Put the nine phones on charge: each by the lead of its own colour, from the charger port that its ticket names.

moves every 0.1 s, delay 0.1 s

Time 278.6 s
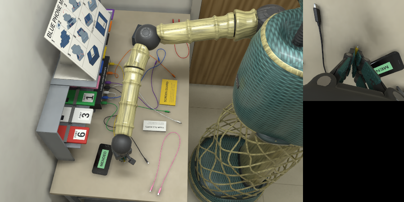C559 R463844380492598515411499455006e495743479

R503484509501498500500e499491511
R505485513500497499500
R506488521500497499500
R507492527500496500500e501489529
R509496531500495500500e503494534
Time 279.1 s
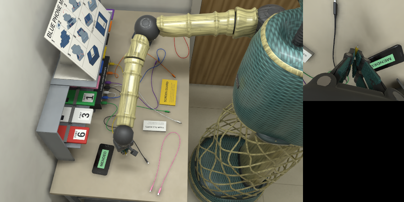C559 R465836388491598515413500451006e494737487

R510498534500494499500e504493536
R510500536500494499500e505493536
R510500537501494500500e506494535
R511500536501494500500e507494534
R511500536500494499500e508492534
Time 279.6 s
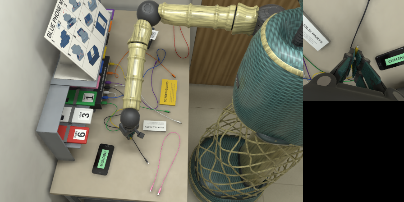C559 R470836407489598514419499441006e496733507

R511500536500494499500e510494536
R510499536500494500500e511495535
R510500536500494500500e512493535
R511500536501494500500e512492532
R511500536501494499500e514493534
